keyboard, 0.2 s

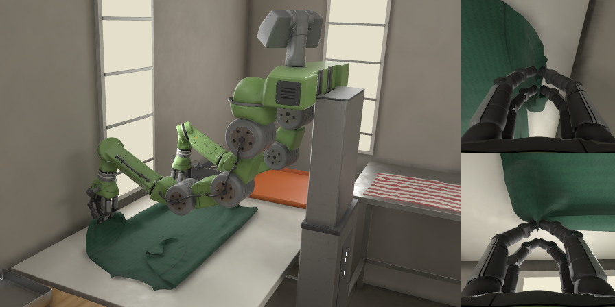R -197 723 1932, -12 99 6, -43 0 -90, 0, tips 18 -8 146, 18 8 147, -18 5 147, -18 -4 148. L -423 686 1522, -18 98 8, -89 -19 42, 0, tips 18 7 147, 18 -8 147, -18 -6 147, -18 10 147. Base. Camera 779, 1 28 96, 100 -3 0

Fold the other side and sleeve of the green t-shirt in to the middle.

R> d8 r8 s3 j1 x1 L> d16 r15 s8 i1 j2
